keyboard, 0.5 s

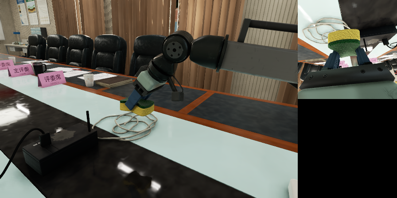R -39 194 524, -50 79 35, -55 2 -84, 46. Camera 359, 0 33 94, 100 -1 0

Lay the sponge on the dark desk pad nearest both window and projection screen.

> d99 f12 w60 k1 e3 x2
